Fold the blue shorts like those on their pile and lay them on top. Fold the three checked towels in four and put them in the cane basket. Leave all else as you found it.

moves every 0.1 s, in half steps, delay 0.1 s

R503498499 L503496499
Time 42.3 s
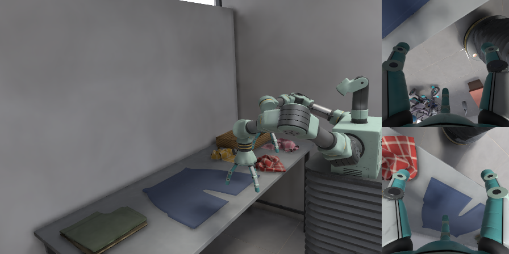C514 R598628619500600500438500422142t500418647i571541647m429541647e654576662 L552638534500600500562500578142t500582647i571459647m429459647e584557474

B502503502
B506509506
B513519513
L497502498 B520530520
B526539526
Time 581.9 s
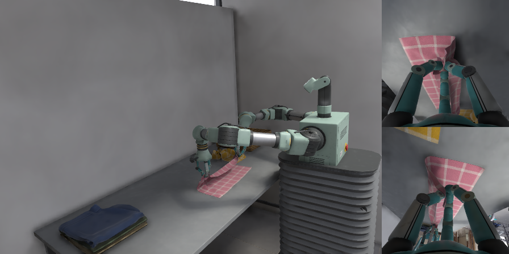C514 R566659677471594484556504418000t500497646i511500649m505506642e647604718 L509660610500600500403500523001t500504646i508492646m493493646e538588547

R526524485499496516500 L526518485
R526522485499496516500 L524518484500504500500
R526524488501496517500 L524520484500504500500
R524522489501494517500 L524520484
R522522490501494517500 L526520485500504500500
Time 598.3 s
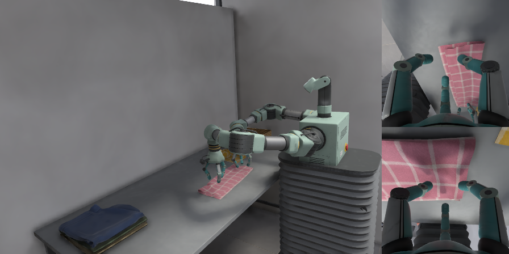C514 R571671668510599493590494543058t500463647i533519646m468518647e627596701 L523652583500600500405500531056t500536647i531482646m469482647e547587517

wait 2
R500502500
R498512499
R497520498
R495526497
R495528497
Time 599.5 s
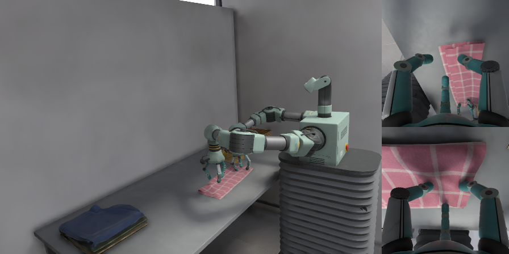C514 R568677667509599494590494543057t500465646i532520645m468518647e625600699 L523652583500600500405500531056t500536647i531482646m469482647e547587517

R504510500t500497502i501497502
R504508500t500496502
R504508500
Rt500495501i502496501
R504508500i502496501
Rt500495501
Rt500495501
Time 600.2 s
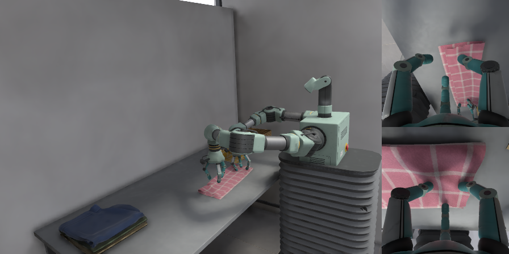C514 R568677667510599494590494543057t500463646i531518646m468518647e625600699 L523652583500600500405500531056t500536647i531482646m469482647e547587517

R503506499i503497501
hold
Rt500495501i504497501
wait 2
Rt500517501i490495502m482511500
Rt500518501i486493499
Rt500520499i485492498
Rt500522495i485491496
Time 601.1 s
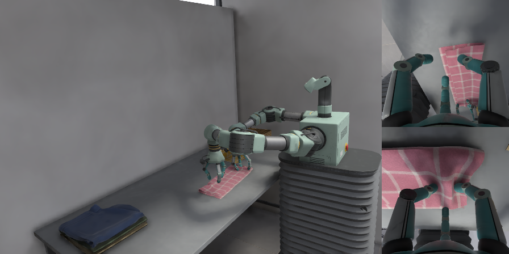C514 R568677667509599494590494543050t500480647i519512646m452528647e625600699 L523653583500600500405500531056t500536647i531482646m469482647e547587517

Rt500522494i486491496
Rt500517495i486491495m499500500
Rt500509496i486491494
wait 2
R503496499
R504494500
R503492499
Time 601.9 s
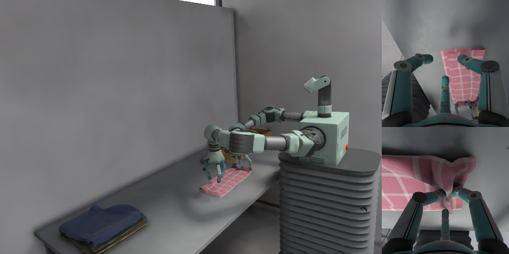C514 R568677667510599493590494543034t500495644i510507645m450529647e625600699 L523652583500600500405500531056t500536647i531482646m469482647e547587517

R503488499
R504482498
R504478498
R504476498
R501474498
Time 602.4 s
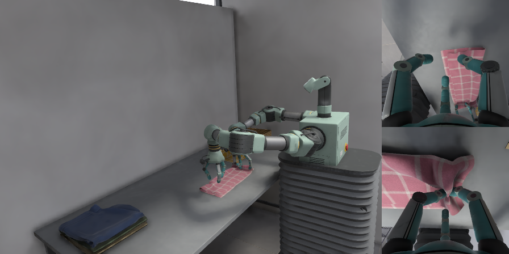C514 R568675667510599493590494543034t500495644i510507645m450529647e625598699 L523652583500600500405500531056t500536647i531482646m469482647e547587517

R502470497
R500468496502500501500
R501464494
R501462494501502503500
R500458493
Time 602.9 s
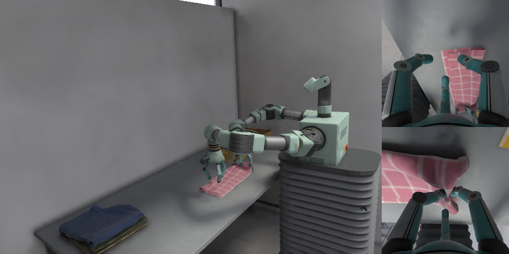C514 R568669666510599494590494543034t500495644i510507645m450529647e625594698 L523652583500600500405500531056t500536647i531482646m469482647e547587517

R500458493
R500454493500502500500
R501452491502504501500
R500448488502506501500
R500448486502508501500
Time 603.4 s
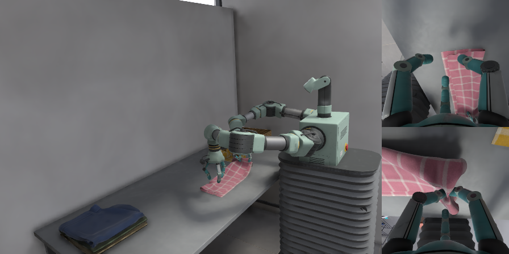C514 R567661665509599494591494541034t500495644i510507645m450529647e626588698 L523652583500600500405500531056t500536647i531482646m469482647e547587517

R499446483502508501500
R498448480502510501500
R497446479502510501500
R498448477502510501500
R498446477501508503500
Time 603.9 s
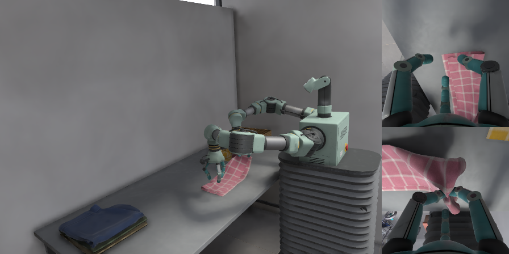C514 R566651661508600495593494535034t500495644i510507645m450529647e625582694 L523652583500600500405500531056t500536647i531482646m469482647e547587517

R500446474501508503500
R501446475501510503500
R501446475502510501500
R503446476502510501500
R503446476502508501500
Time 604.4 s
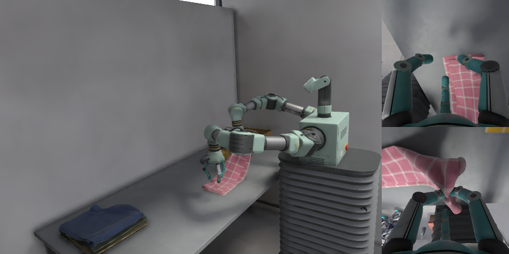C514 R566640656506600495596496529034t500495644i510507645m450529647e625575691 L523652583500600500405500531056t500536647i531482646m469482647e547587517

R505446477502508501500
R507448481502510501500
R511448483502510501500
R511448486502510501500
R513448487502514501500
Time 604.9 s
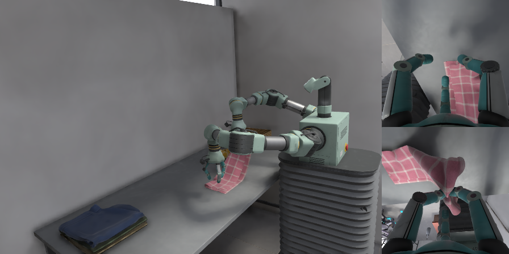C514 R566630652505600496597496523034t500495644i510507646m450529647e626569688 L523652583500600500405500531056t500536647i531482646m469482647e547587517

R515448488502518501500
R516448489502524501500
R519446488502524501500
R521446489502526501500
R520446487503524502500
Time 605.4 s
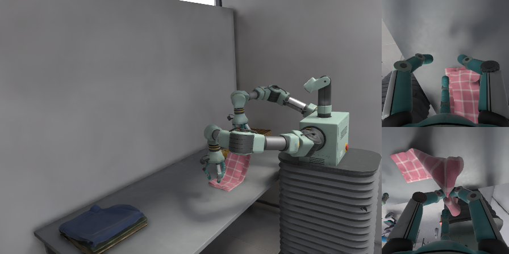C514 R569620649504600497600496509034t500495644i510507646m450529647e629562686 L523652583500600500405500531056t500536647i531482646m469482647e547587517

R522446488502526501500
R521446485502526501500
R523448486502526501500
R523448486502524501500
R523450486502524501500
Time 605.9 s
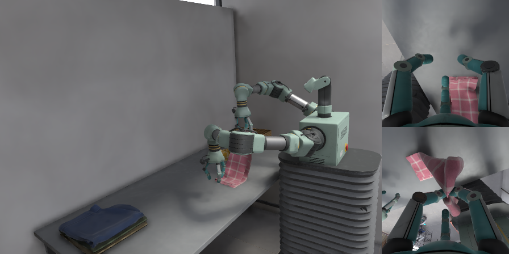C514 R572610647503600498600497491034t500495644i510507646m450529647e632556684 L523652583500600500405500531056t500536647i531482646m469482647e547587517

R521450485502524501500
R521452485502526501500
R521452485502526501500
R521454485502526501500
R521456485502526501500
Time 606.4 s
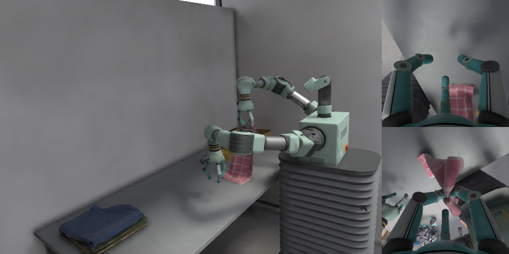C514 R576600644501600499597498474034t500495644i510507646m450529647e635550681 L523652583500600500405500531056t500536647i531482646m469482647e547587517

R520460487502526501500
R520462487502528501500
R519464488502534501500
R519464488502538501500
R520466491500542500500
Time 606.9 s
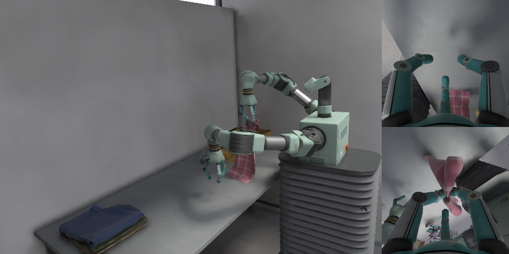C514 R579593641501600500589500455034t500495644i510507646m450529647e638545678 L523652583500600500405500531056t500536647i531482646m469482647e547587517

R520466491500542500500
R521468492500544500500
R521468492500544500500
R520472494500542500500
R518472494500540500500
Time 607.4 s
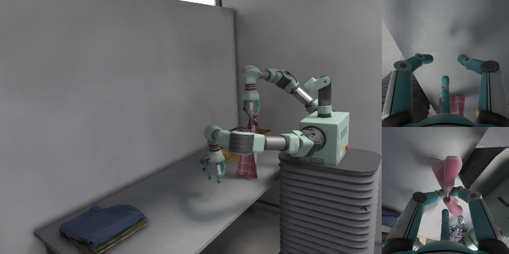C514 R583587639501600500572500430034t500495644i510507646m450529647e641541676 L523652583500600500405500531056t500536647i531482646m469482647e547587517

R518476494500538500500
R518478494500536500500
R517480496500532500500
R517482496500530500500
R514484497500528500500
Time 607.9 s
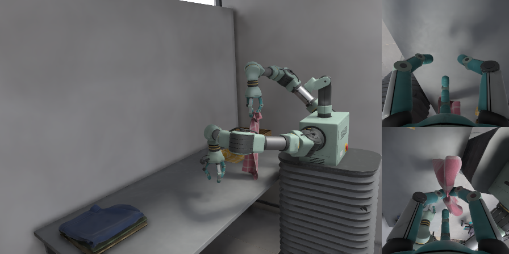C514 R585582638501600500552500415034t500496644i510507646m450529647e643539675 L523652583500600500405500531056t500536647i531482646m469482647e547587517

R514486497500526500500
R511486497500522500500
R511488497500520500500
R510490499500518500500
R510492499500516500500e496504502
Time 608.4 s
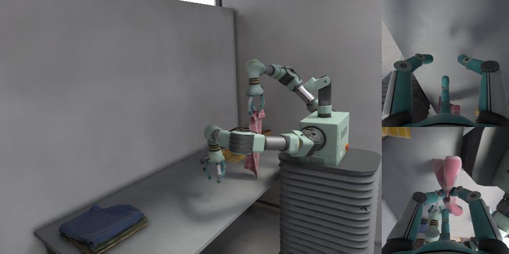C514 R587580638501600500537500407034t500496644i510507646m450529647e645538675 L523652583500600500405500531056t500536647i531482646m469482647e547587517

R510494499500514500500
R507494500500510500500
hold
hold
hold
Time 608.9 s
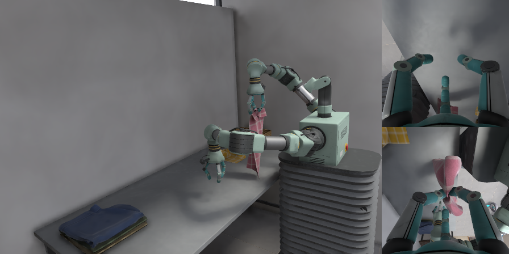C514 R588579638501600500529500404034t500496644i510507646m450529647e645538675 L523652583500600500405500531056t500536647i531482646m469482647e547587517

hold
hold
hold
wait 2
R506496499499504502500
R506496499499506502500
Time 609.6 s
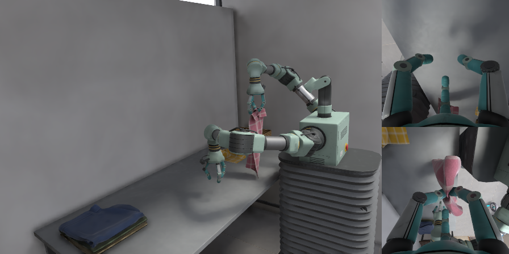C514 R588579637501600500529500404034t500496644i510507646m450529647e645538675 L523652583500600500405500531056t500536647i531482646m469482647e547587517

R506496499500508500500
R504496500500510500500
R504494500500514500500
R504492498500518500500
R506492499502520501500
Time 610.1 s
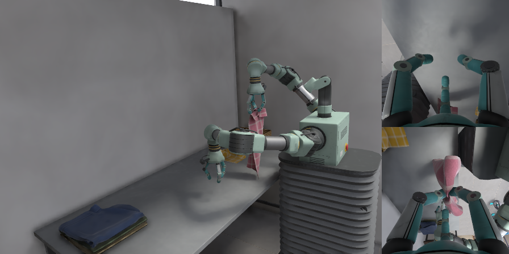C514 R588578637500600500521499402034t500496644i510508646m450529647e645537675 L523652583500600500405500531056t500536647i531482646m469482647e547587517

R506492499502522501500
R506492499502524501500
R506490499499526502500
R504490498499528502500
R504492498499528502500
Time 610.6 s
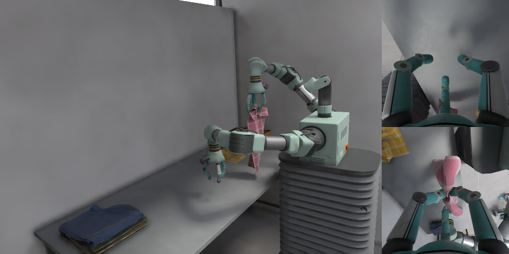C514 R588577637500600500505500400034t500496644i510508646m450529647e646537674 L523652583500600500405500531056t500536647i531482646m469482647e547587517

R506492499500526500500
R507494497500526500500
R507494497500526500500
R506496499500526500500
R506496499500526500500
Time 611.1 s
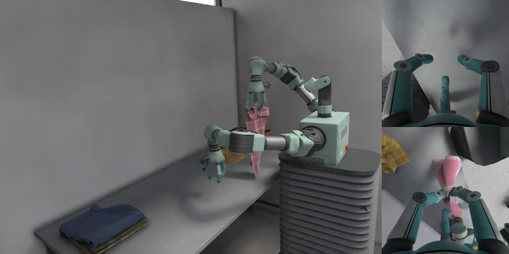C514 R589576636500600500486500401034t500496644i510508646m450529647e646536673 L523652583500600500405500531056t500536647i531482646m469482647e547587517

R506496499500528500500
R506496499500528500500
R506498499500528500500
R506498499500526500500
R506498499500526500500
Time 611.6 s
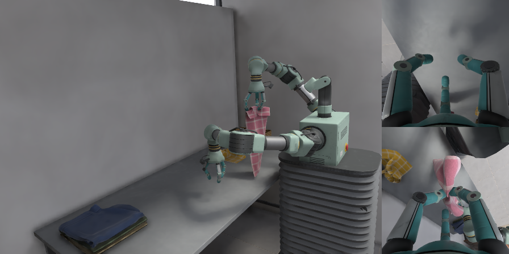C514 R589576636500600500467500405034t500496644i510508646m450529647e646536673 L523652583500600500405500531056t500536647i531482646m469482647e547587517

R506498499500526500500
R506498499500526500500
R506498499500526500500
R506498499499526502500
R506498499499528502500
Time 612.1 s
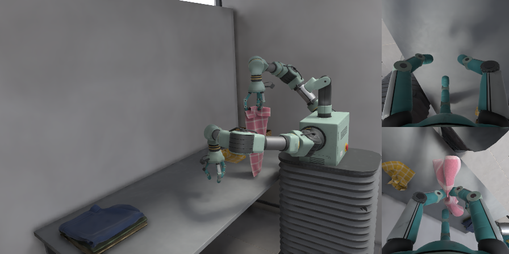C514 R589576636500600500451500413034t500496644i510508646m450529647e647535673 L523652583500600500405500531056t500536647i531482646m469482647e547587517

R504498500499528502500
R504498500500526500500
R504498500500524500500
R506498499500522500500
R506498499500522500500
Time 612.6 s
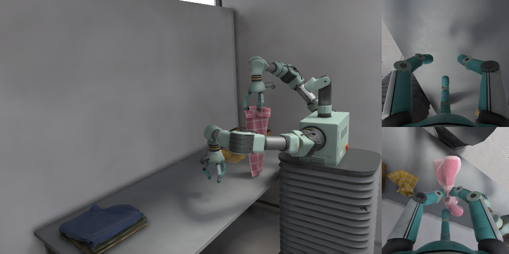C514 R590576636500600500436500423034t500496644i510508646m450529647e647535673 L523652583500600500405500531056t500536647i531482646m469482647e547587517

R506496499500518500500
R504496500500516500500
R504498500500512500500
R504498500500510500500
hold
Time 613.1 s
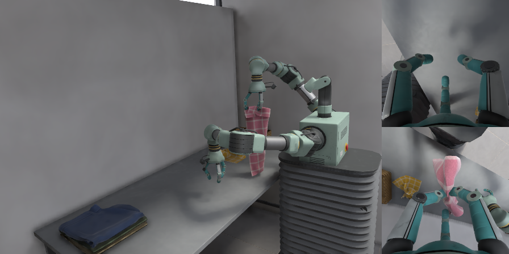C514 R590576636500600500428500431034t500496644i510508646m450529647e647535673 L523652583500600500405500531056t500536647i531482646m469482647e547587517

hold
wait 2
R503500502
R501502506
R499506509
R500508512
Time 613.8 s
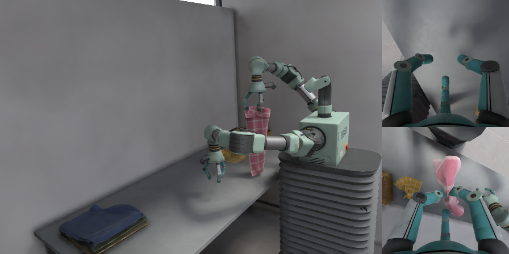C514 R590576636500600500427500432034t500496644i510508646m450529647e647535673 L523652583500600500405500531056t500536647i531482646m469482647e547587517

R499510513
R498512515
R497514517
R494516520
R492518521500498500500
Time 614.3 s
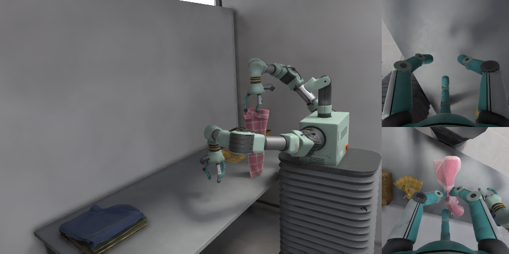C514 R588579639500600500427500432034t500496644i510508646m450529647e646537676 L523652583500600500405500531056t500536647i531482646m469482647e547587517

R487520520
R484522518
R481522519500496500500
R477524521502494501500
R476524523
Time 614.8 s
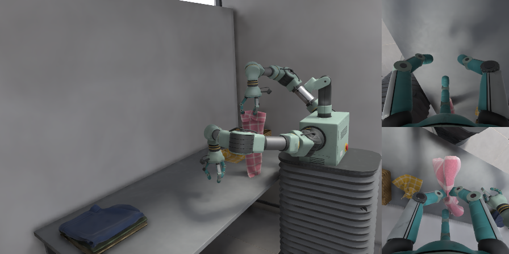C514 R584584643500600500429500430034t500496644i510508646m450529647e644540678 L523652583500600500405500531056t500536647i531482646m469482647e547587517

R472526525501492503500
R472526525499492502500
R470526526501490503500
R469524528501488503500
R468522529502486504500
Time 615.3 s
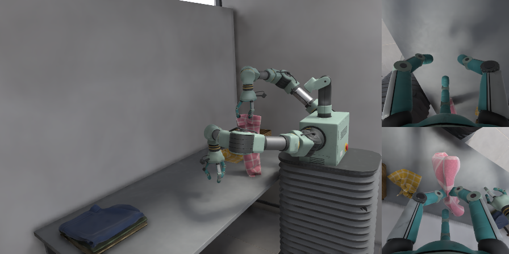C514 R578590648499600500433500426034t500496644i510508646m450529647e640544680 L523652583500600500405500531056t500536647i531482646m469482647e547587517

R468522529502484504500
R469522528502484504500
R471522527502486504500
R472522525501484506500
R475524525502484504500
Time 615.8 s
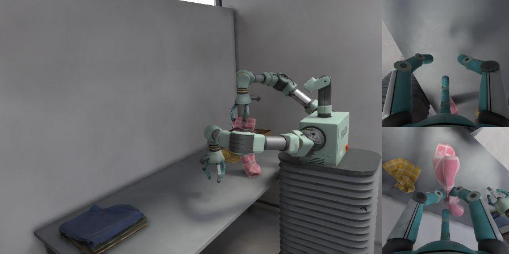C514 R571595654497600501441499419034t500496644i510508646m450529647e637548681 L523652583500600500405500531056t500536647i531482646m469482647e547587517

R476524523502482504500
R477526521502482504500
R477526521502482504500
R478526519502482504500
R480526521504482505500
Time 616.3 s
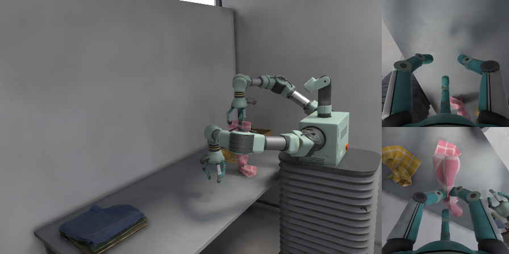C514 R565600658494600502452499412034t500496644i510508646m450529647e634552682 L523652583500600500405500531056t500536647i531482646m469482647e547587517

R481526519504482505500
R482526517503482507500
R482526517502482504500
R482526517502482504500
R482524517502482504500
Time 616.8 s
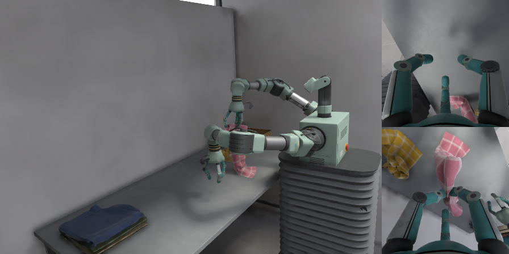C514 R561606662491600503463500407034t500496644i510508646m450529647e632555684 L523652583500600500405500531056t500536647i531482646m469482647e547587517

R483524515502482504500
R483524515502482504500
R485524517504482505500
R485524517504482505500
R486524515505482503500
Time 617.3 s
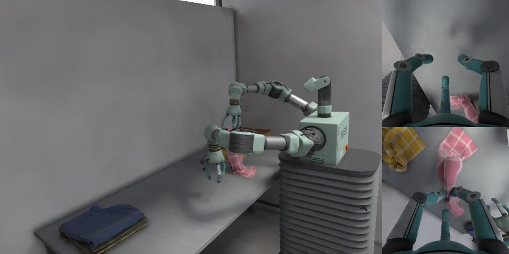C514 R556611665488599504475501403034t500496644i510508646m450529647e631559686 L523652583500600500405500531056t500536647i531482646m469482647e547587517

R486522515505482503500
R486522515505482503500
R487524513502482504500
R487524513502482504500
R486524515502482504500
